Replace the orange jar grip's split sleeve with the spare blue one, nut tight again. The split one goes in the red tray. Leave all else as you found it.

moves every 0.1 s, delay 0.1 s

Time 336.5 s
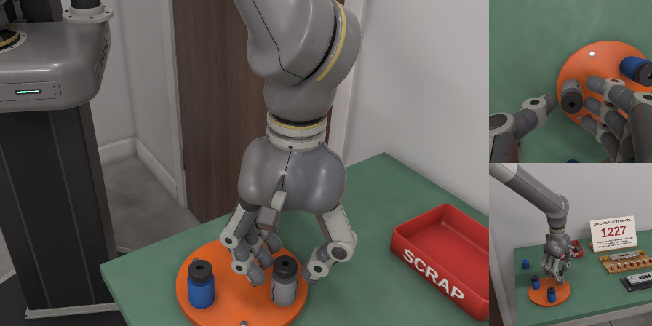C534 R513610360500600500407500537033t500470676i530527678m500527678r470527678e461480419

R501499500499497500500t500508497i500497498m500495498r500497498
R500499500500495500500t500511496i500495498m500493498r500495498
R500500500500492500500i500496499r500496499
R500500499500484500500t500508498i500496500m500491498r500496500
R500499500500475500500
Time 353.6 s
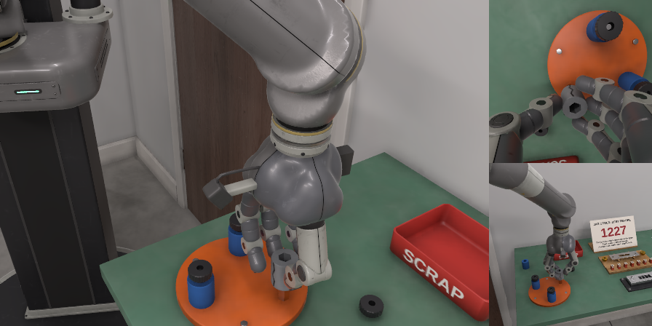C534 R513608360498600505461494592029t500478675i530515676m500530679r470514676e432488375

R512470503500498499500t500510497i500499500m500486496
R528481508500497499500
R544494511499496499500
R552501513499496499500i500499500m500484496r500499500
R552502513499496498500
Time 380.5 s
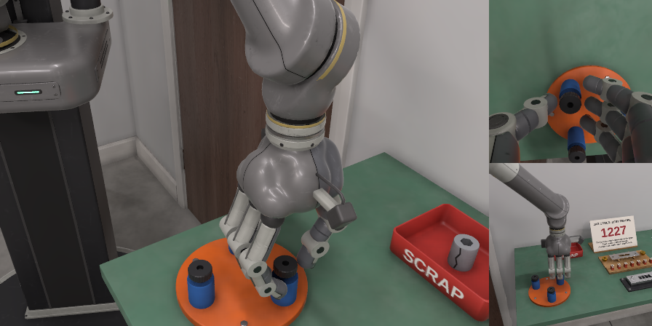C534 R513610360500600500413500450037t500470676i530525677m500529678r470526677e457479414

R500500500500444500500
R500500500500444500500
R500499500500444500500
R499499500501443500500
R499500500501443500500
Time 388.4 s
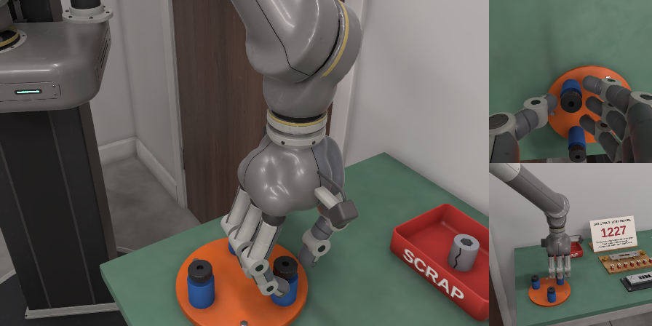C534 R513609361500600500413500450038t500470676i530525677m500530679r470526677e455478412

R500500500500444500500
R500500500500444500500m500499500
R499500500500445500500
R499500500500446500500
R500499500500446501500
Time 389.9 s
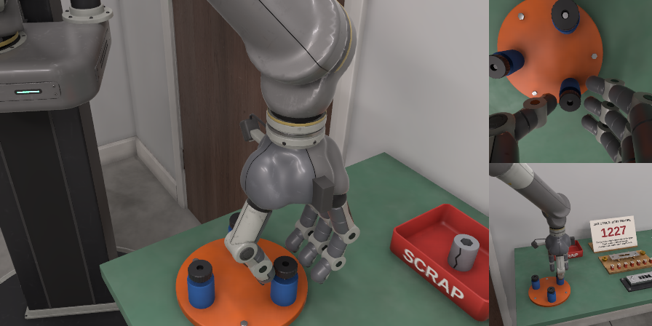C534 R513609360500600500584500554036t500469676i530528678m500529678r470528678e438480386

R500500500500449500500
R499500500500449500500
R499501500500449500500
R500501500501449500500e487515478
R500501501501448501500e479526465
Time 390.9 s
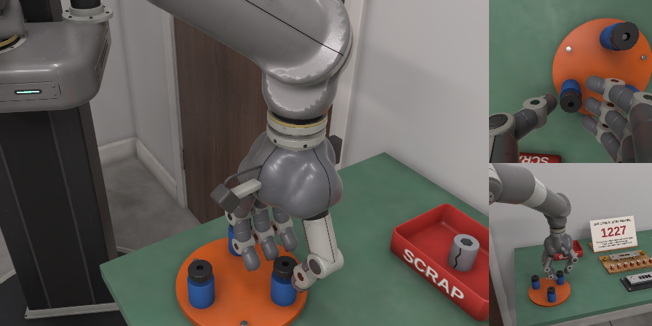C534 R513609360500600500442500581036t500469676i530528678m500529678r470528678e425496365

R500500500
hold
hold
R500501500
hold
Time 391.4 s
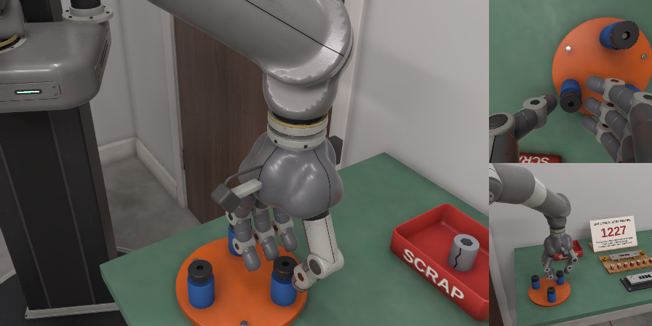C534 R513609360500600500442500581036t500469676i530528678m500529678r470528678e425496366

hold
hold
R500500499t500506500i500493500m500493500r500494500
R500500498500501500500t500501500i500499500m500499500r500500501
R500500498500502500500t500505498i500497499m500497499r500498499
R500499499500503500500t500505500i500495500m500499500r500495500
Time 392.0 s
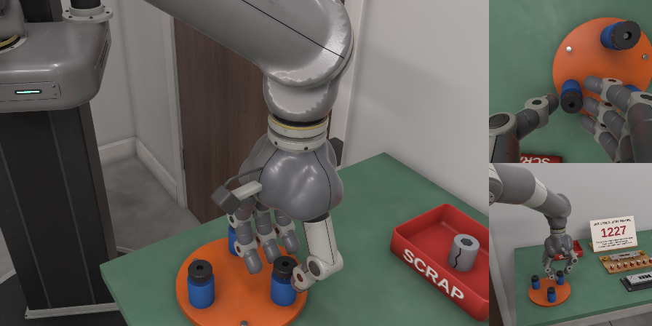C534 R513610360500600500442500582031t500472676i530525678m500526678r470525678e425496365

R500500500500505500500t500504500i500495500m500499500r500495500
R500500500500508500500t500503501i500496500m500499500
R500500500500516500500t500500501i500497500r500496500
R499500500500525500500t500503499m500496499r500498499
R499500500500537500500t500508497i500497499m500494499r500496499e509483516
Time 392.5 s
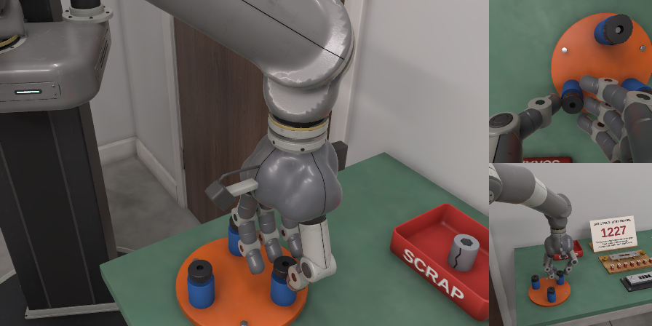C534 R513610360500600500456500590028t500476676i530520678m500527678r470520678e426495366

R499500500500548500500t500512495i500495498m500492498r500495498e519471531
R500499501499552500500e521472534
R500498500499552500500t500511497i500496499m500490498r500496499
R500498500500551500500
R500499501500550499500
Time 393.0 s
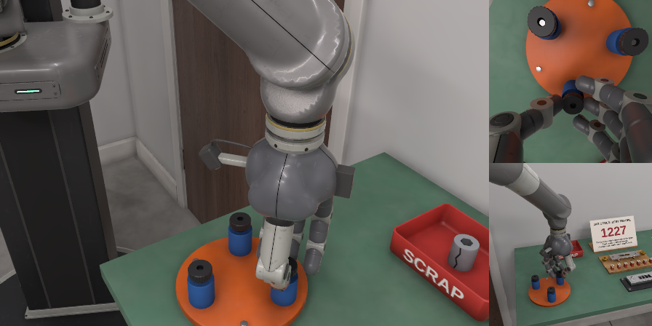C534 R512610360500600500542500591024t500479675i530514676m500526678r470515676e433485378

R501499501499550500500t500511496i500498500m500488497r500498500
R501499501499551500500
R502499500500552500500m500487497
R502499500500552500500m500488497
R502499500499553500500
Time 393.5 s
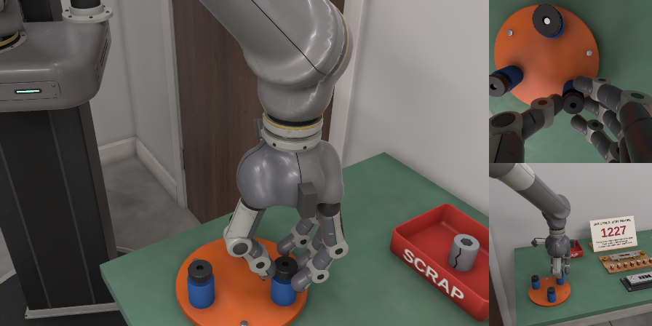C534 R512610361500600500599500514024t500479675i530512676m500526679r470512676e438481385

R502499500499554500500t500511496m500489497r500501500
R502499499500553500500t500510496m500490497
R502499499500553500500i500501500
R501499499499553500500
R501499499499553500500t500512496
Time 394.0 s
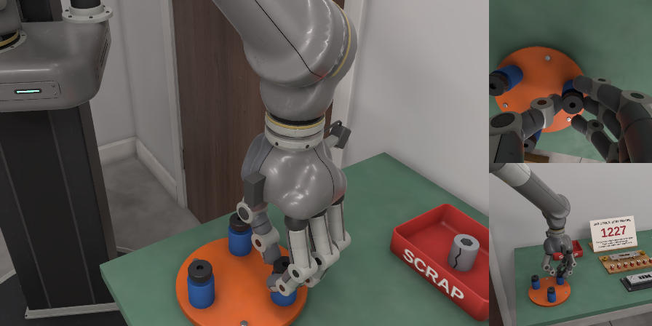C534 R513610361500600501562501422024t500478676i530512676m500526679r470513676e443478394

R501499498500553500500i500499500m500490497r500499500
R501499498500553500500m500489497
R500499498500554500500
R500499498499554500500m500490497
R500499498499553500500t500511496i500501500r500501500
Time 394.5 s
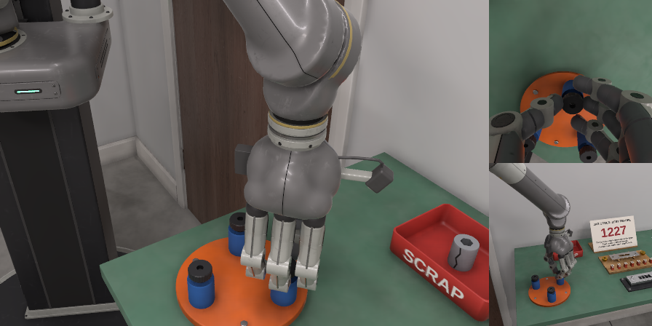C534 R513610361500600501463501407024t500478676i530512676m500526679r470512676e449478402

R500499498500553500500t500510496
R499500498500553500500m500490497
R499500499500553500500
R499499499500553500500
R499499499500553500500m500489497
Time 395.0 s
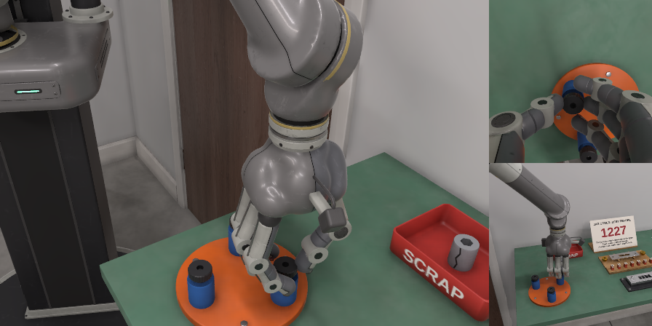C534 R514610360500600500401500484024t500479676i530512676m500526679r470513676e455478411

R499499499500537500500
R499499500500514500500
R499499500500502500500
hold
hold
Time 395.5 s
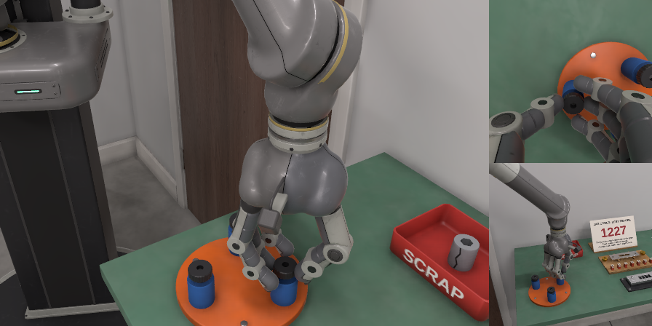C534 R513610360500600500407500538024t500479675i530512676m500526679r470513676e459479415

hold
hold
R498498501
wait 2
R498499501500499500500i500499500m500490497r500499500
R497499501500497500500t500504499m500495499
R497498501500493500500t500499500i500501500m500501500r500501500
R497498501500488500500t500499500i500503500m500502500r500503500
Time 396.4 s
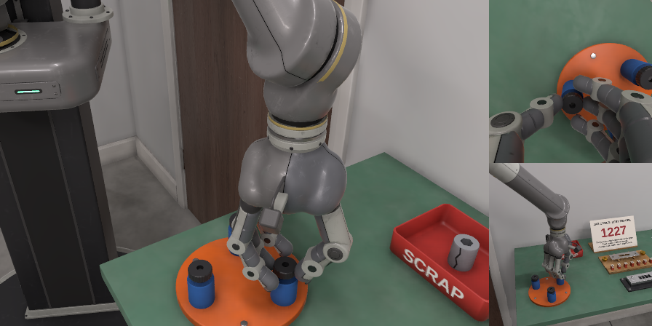C534 R513610360500600500406500534025t500477676i530512676m500526679r470512676e458479415

R498499501500477500500t500498499i500504500m500504500r500504500
R499500501500464500500t500498499i500505500m500505500r500505500
R500500501500453500500t500495499i500511501m500506500r500511501
R499500500500446501500t500494500i500511502m500501500r500511502
R499500500500444501500t500496500i500509501m500498499
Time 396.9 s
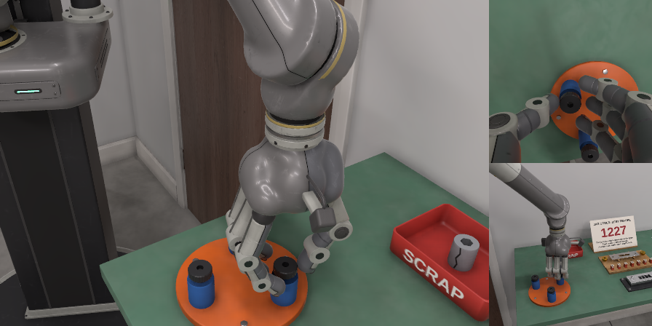C534 R513610360500600500405500470037t500472676i530521677m500532679r470521677e455478411

R500500500501444500500i500505501r500505501
R500500500501444500500m500498499e486500480
R500500500500444500500
R500500500500445500500m500499500
R500500500501446500500t500501500i500501500
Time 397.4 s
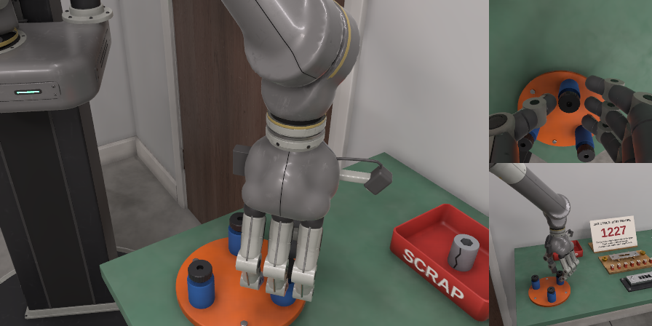C534 R513610360500600500483500401037t500469676i530528678m500529678r470528678e448478401

R499500500501446500500
R499500500500446500500
R500500500500447500500
R500500500500447500500
R499500500500446500500
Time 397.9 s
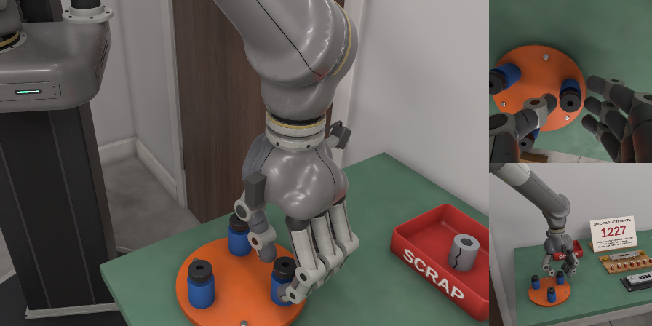C534 R513610360500600500577500437036t500470676i530529678m500529678r470528678e443479393

R499500500501447500500
R500500500501447500500
R500500500500448500500
R500500500500449500500
R500500500500449500500
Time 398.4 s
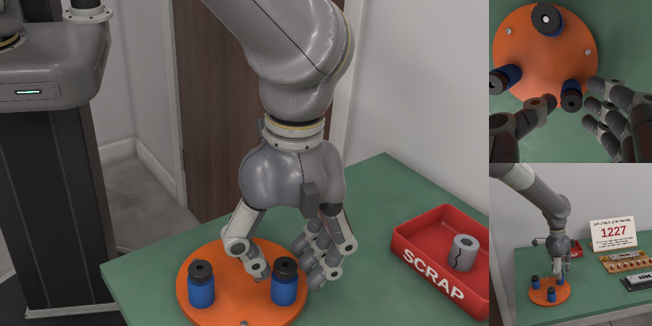C534 R512610360500600500594500534036t500470676i530529678m500529678r470528678e437481385

R500500499500449500500
R499500500500449500500
R500500501500449500500e490510484
R500500501500450500500
R500501499500451500500
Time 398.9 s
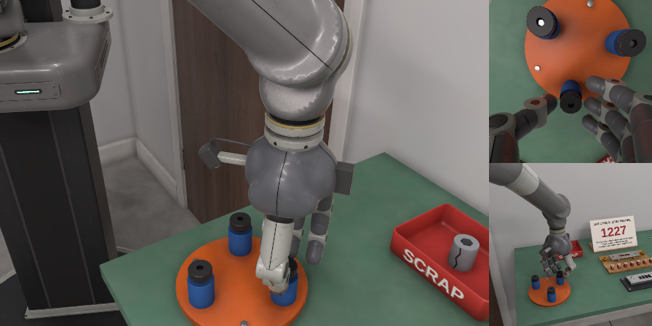C534 R513610360500600500522500598036t500470676i530529678m500529678r470528678e432485378

R500501500500451500500e490513484
R500501501500451500500e483524472
R499500500500461500500e483526472
R500499499500481500500
hold
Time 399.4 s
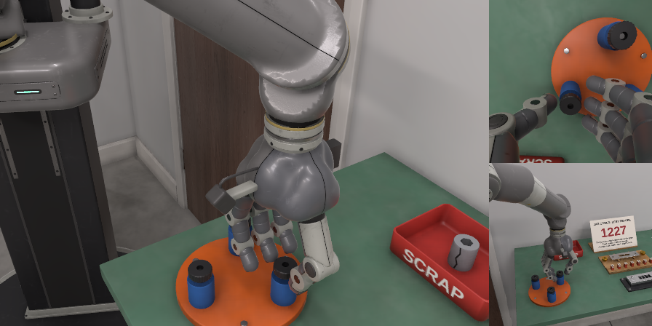C534 R512610360500600500443500582036t500470676i530529678m500529678r470528678e425495366

R500500501500500500500
hold
R500500499t500507500i500493500m500493500r500493500
R502500499500501500500t500501500i500499500m500499500r500499500
R501500499500502500500t500505498i500497499m500497499r500497499
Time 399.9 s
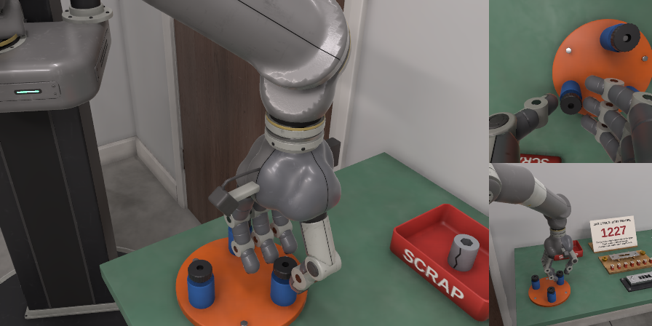C534 R513610360500600500442500581030t500472676i530526678m500526678r470525678e425495366

R500500499500502500500t500505500i500495500m500499500r500495500
R500500500500503500500t500504500i500496500m500500501r500496500
R500500500500506500500t500503501i500496501m500501500r500496501
R500500500500511500500t500499500i500501500m500499499r500501500
R499500500500519500500t500504498i500498499m500495498r500498499
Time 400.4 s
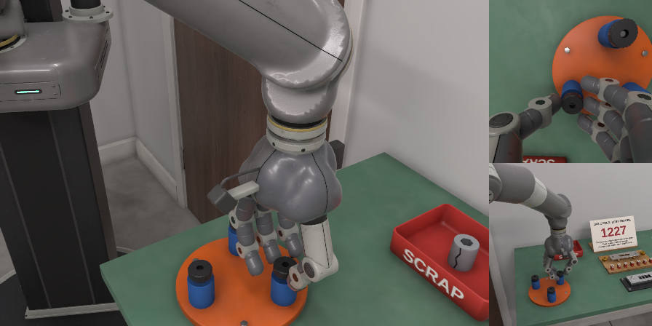C534 R513610360500600500449500586028t500476676i530521678m500527678r470521678e425495366

R499500500500530500500t500509496i500496498m500493498r500496498e505492508
R499500500500543500500t500512496i500494498m500492498r500494498e514479522
R499499501499550500500e522471535
R500499501499551500500m500491498e519477531
R500499500500551500500m500490498
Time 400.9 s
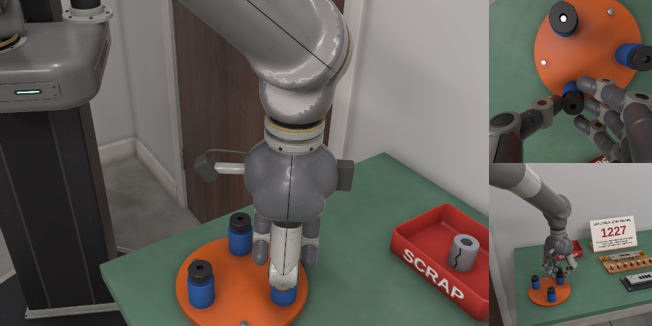C534 R512610360500600500521500598025t500479675i530516676m500527678r470516676e431487375

R500499500500551500500t500510497i500499500r500499500
R501499500500551500500m500489498
R501499500499551500500i500499500m500488497r500499500
R501500500499551500500t500510496i500499500r500499500
R501500500500552500500t500511496i500499500r500499500
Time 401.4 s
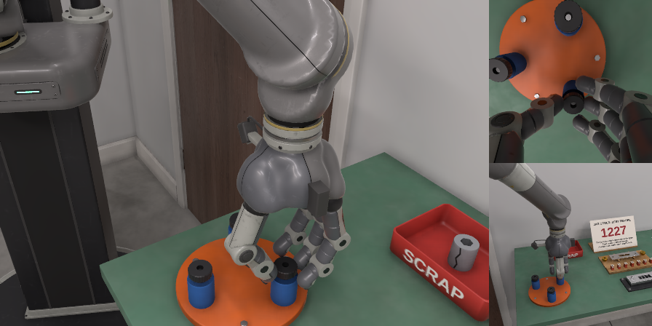C534 R512610360500600500594500535025t500479675i530515676m500527678r470515676e437482384

R501499499500553499500i500499500r500499500
R501500499499553500500
R501500499499553500500
R501500498500553500500
R501500498500553500500
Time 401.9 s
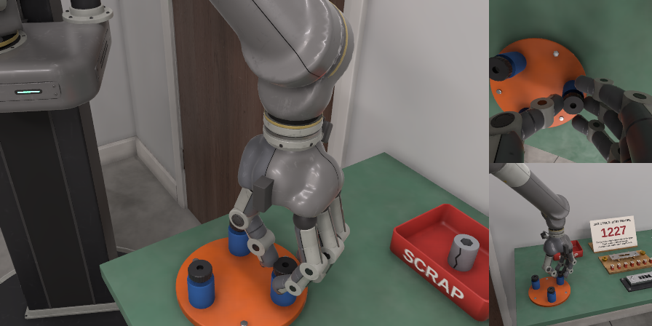C534 R512610361500600500578500438025t500479675i530514676m500527678r470514676e442479392

R501500497500553500500
R501500497500554500500
R500500497499554500500
R500500497499553501500
R499500497500553501500
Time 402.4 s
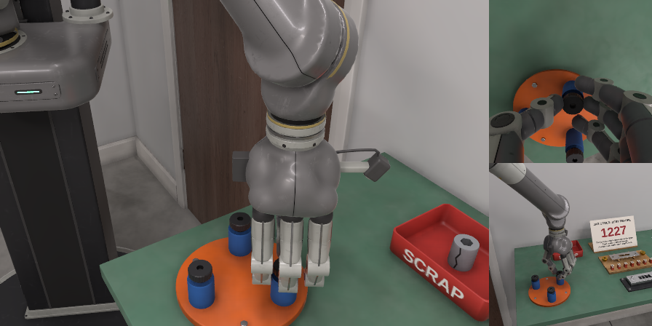C534 R513610361500600500486500401024t500479675i530514676m500526678r470514676e448478400

R499500497500553500500
R498500498500553500500
R498500498500553500500
R498500498500554500500
R498500499500554501500m500488497r500499500
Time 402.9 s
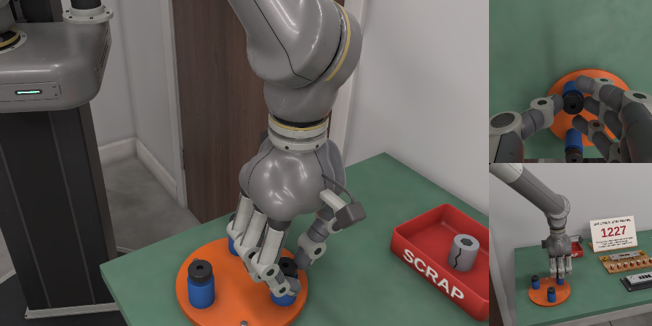C534 R514610360501600500407501462024t500479675i530514676m500526678r470514676e454478409

R498500499500553501500i500499500
R498500499500547500500
R498500500500528500500
R499500500500509500500
hold
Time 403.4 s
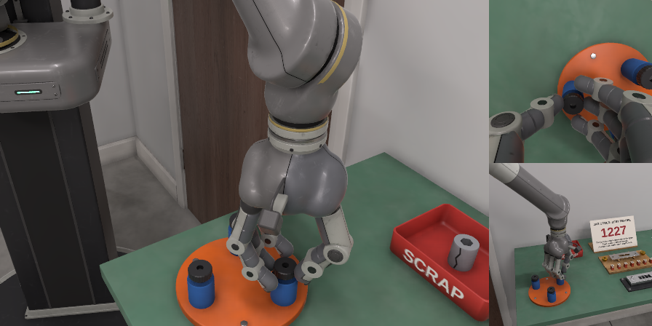C534 R513610360500600500408500538024t500479675i530513676m500527679r470513676e459480416

R499500501
Rt500508497m500491498
R498500501500498500500t500502499m500497499
R497500501500496500500t500499500i500501500m500501500r500501500
R498500501500492500500t500498500i500503500m500503500r500503500
R498500501500486500500t500498500i500504500m500504500r500504500
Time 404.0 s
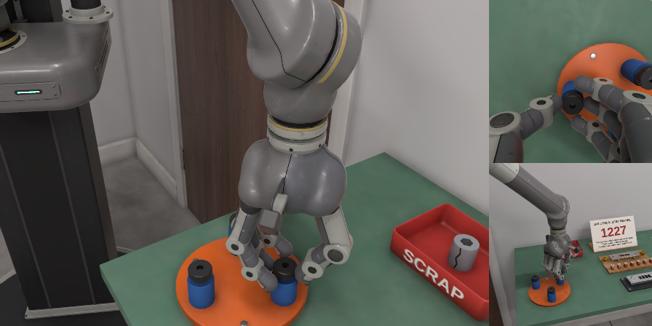C534 R513610360500600500407500535027t500477676i530513676m500527679r470513676e459480416

R499500501500475500500t500497500i500506501m500505500r500506501
R499500501500464500500t500494500i500510502m500503500r500511502
R499500500500454501500t500494500i500510502m500499500r500510502
R500500500500448500500t500496500i500508501m500497499r500508501
R500500500500446500500
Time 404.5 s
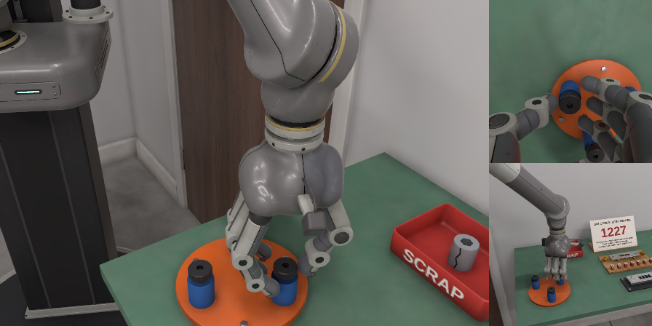C534 R512610360500600500402500479038t500471676i530524677m500532679r470524677e456478411

R499500500500445500500e487499480
R500500500501445500500m500499500r500501500
R500499499500446500500
R500499500500446500500
R500500501500445500500
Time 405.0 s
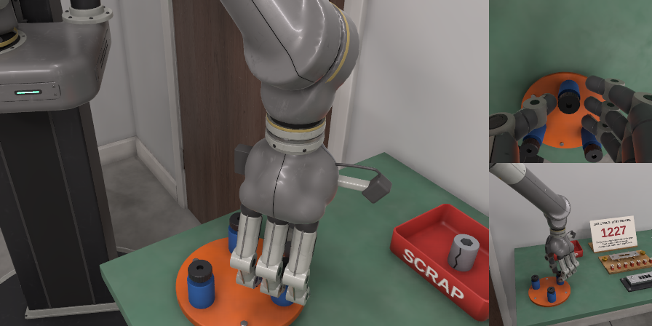C534 R513611360500600500471500404037t500469676i530528678m500529678r470528678e449478402

R499501500500445500500
R499500500501445500500
R500499500501446500500
R500500499500446500500
R500501500500447500500
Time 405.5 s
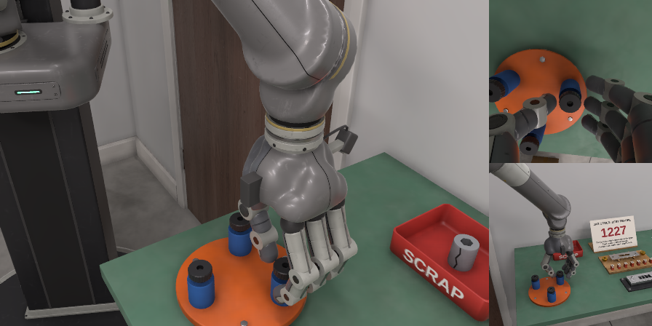C534 R513610360500600500570500429036t500469676i530528678m500529678r470528678e443479393

R500500500500448501500
R499500500500448500500
R500500500500448500500
R499500500500448500500
R500500500500448500500
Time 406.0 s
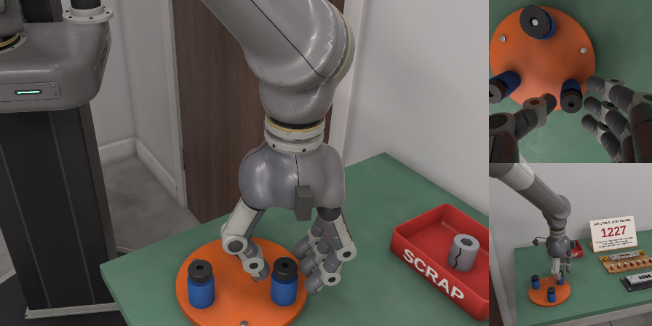C534 R513610360500600500597500524036t500469676i530528678m500529678r470528678e438481386

R500500500500448500500
R500500500500448500500
R500500500500449500500
R500500500500450500500e492509486
R500501500500462501500e492510486
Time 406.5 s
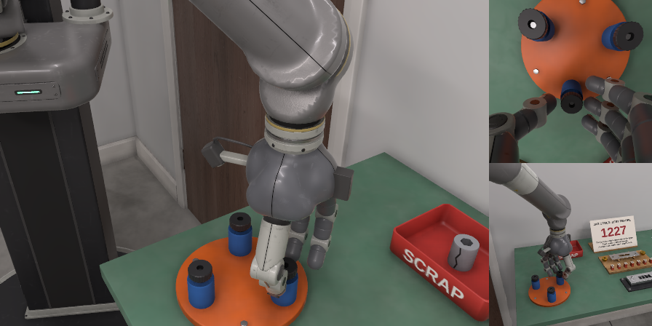C534 R513610360500600500531500595036t500469676i530528678m500529678r470528678e433485379

R500500500500483500500
R500500501500496500500
hold
hold
hold
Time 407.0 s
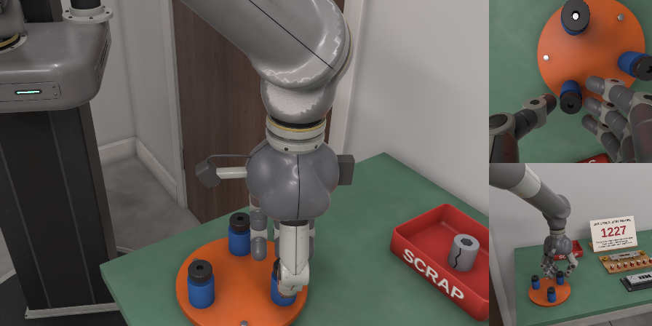C534 R513610360500600500496500600036t500469676i530528678m500529678r470528678e431487375

hold
R500500499
R500501499
hold
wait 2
R500500499500501500500t500508500i500492500m500492500r500492500
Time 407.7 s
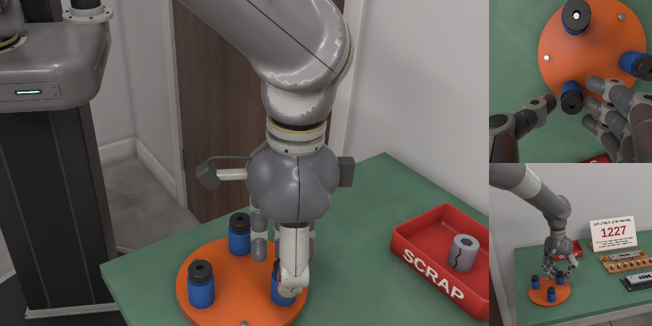C534 R513611360500600500496500600036t500469676i530528678m500529678r470528678e431487375

Rt500512500i500489500m500488500r500489500
R500500499500502500500t500502500i500501500m500500499r500501500
R500499499500503500500t500503498i500502499m500499498r500502499
R500500499500505500500t500509495i500499498m500494497r500499498
R500500499500508500500t500514493i500494497m500491497r500494497
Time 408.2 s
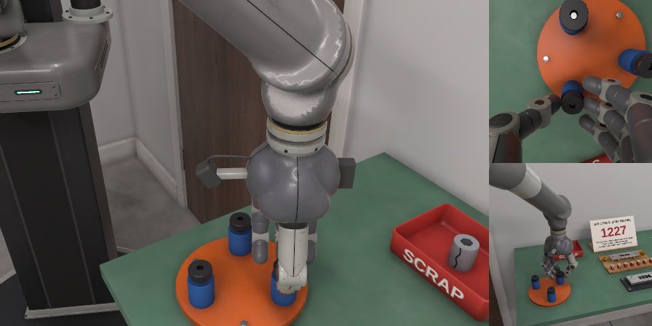C534 R513611360500600500501500600027t500476675i530524677m500527678r470524677e432487375

R500499500500516500500t500512495i500494498r500494498
R499499501500525500500t500512496i500494499m500487497r500494499
R499499501500537500500
R499499501499547500500t500512496m500486497
R499499501499551500500t500513496i500498500m500485496r500498500
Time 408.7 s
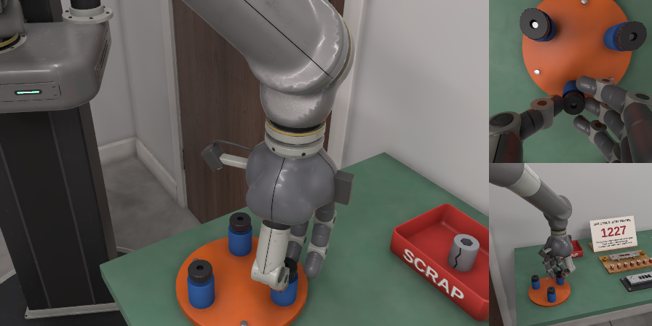C534 R512611360500600501549500587024t500480674i530515675m500527678r470515675e433486378

R500499502500551500500i500498500r500498500
R500499502500551500500i500498500m500484496r500498500
R501499501500552500500t500514495i500498500r500498500
R501499501499552500500m500484496
R501499501499551500500t500515494m500483496r500498500
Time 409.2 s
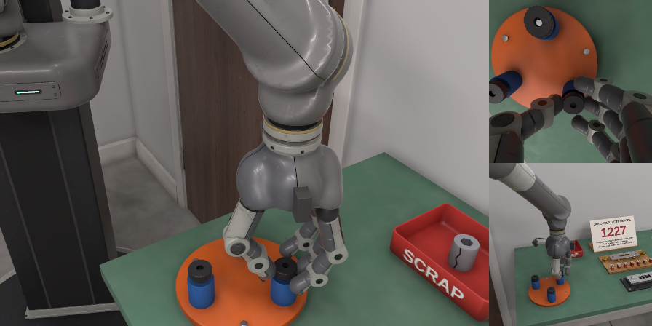C534 R512611360500600501600500505023t500480675i530513675m500526678r470513675e437482385

R502499501500551500500i500499500
R502499500500552500500m500483495
R502499500499552500500
R502499500499551500500
R502499499500551500500e507498511
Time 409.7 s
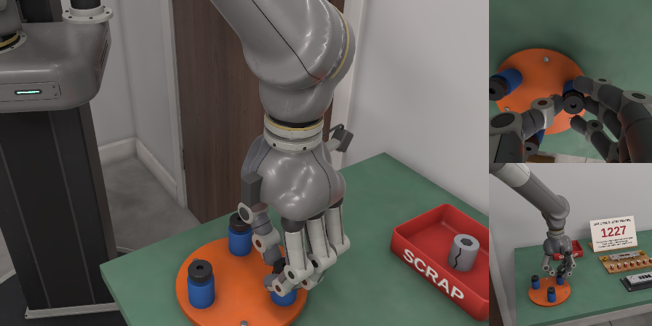C534 R512611361500600500558500419023t500480675i530512675m500526679r470511675e443479393

R502499499500552499500
R502499499500552500500
R502498499500551500500
R502498498500551500500
R501498498500551500500
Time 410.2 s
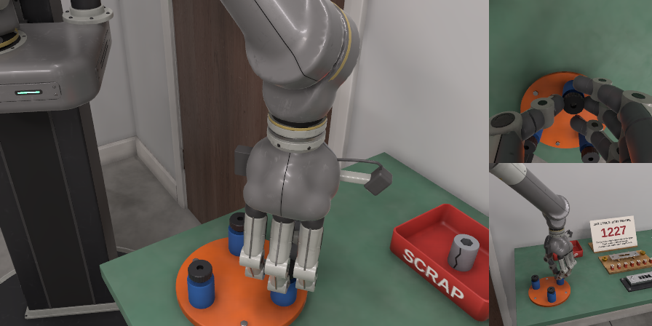C534 R513611361500600500462500407023t500480675i530512675m500526679r470511675e448478400

R501498498500551500500
R501498498500552500500
R500498498500553500500i500499500m500481494r500499500
R499499498500552500500
R499499499500552500500
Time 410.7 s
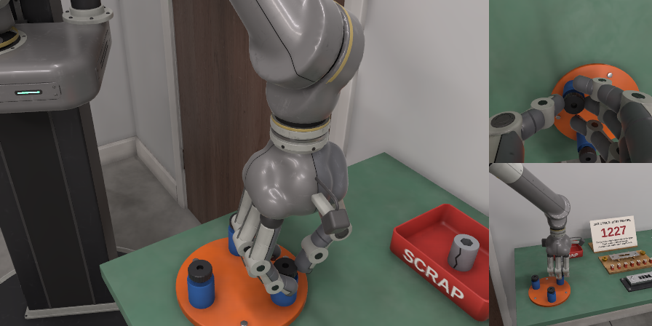C534 R514610360500600500402500482024t500480675i530511675m500527679r470511675e454479408

R499499502500548500500
R499500500500530500500
R499500500500511500500
hold
hold
